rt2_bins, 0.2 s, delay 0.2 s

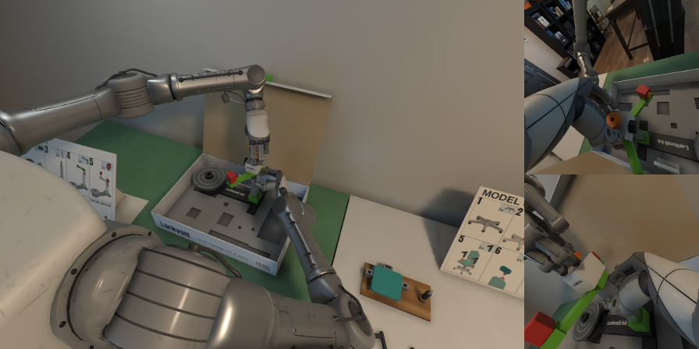R 637 -95 971, 3 97 -24, 100 -3 1, 18, tips 16 34 134, 26 68 135, 8 68 135, -11 47 60. L 636 -91 1075, 1 1 -100, 80 60 1, 42, tips 14 -21 134, 26 -80 136, 7 -79 136, -11 -43 70. Base. Camera 19 -368 1678, 65 26 -72, 39 -92 2

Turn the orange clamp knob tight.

0 128 128 128 128 128 128 246 128 128 128 128 128 128 128 128 128 128 128 128 128 129 128 128 126 206 150 128 128 128 128 128 128 128 128 128 128 128 128 128 128 128
